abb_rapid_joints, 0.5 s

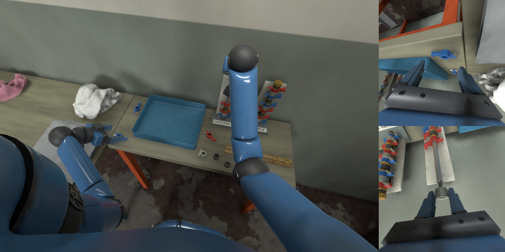R joints -23 40 100 -16 -97 15, 692 -22 313, 70 0 -71, 1 100 0, 35. L joints 53 7 101 45 -98 -72, 455 456 57, 62 -35 -71, 49 87 0, 81. Torso joints 601. Base. Camera 100 17 756, 56 13 -82, 23 -97 0
T_ROB_R: MoveAbsJ [-23.1,40.1,99.8,-16.4,-97.3,15.2], vmax, fine, tool0;
T_ROB_R: g_MoveTo 34.7;
T_ROB_L: MoveAbsJ [53.3,7.3,100.9,45.2,-97.6,-71.7], vmax, fine, tool0;
T_ROB_L: g_MoveTo 81.1;
Set_torso [601.5];
Set_base [0.0,0.0,0.0];

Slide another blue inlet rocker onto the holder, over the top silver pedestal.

T_ROB_R: MoveAbsJ [-23.1,35.4,98.5,-16.2,-91.3,16.9], vmax, fine, tool0;
T_ROB_R: g_MoveTo 26.8;
T_ROB_L: MoveAbsJ [51.7,6.7,95.4,44.1,-92.1,-75.1], vmax, fine, tool0;
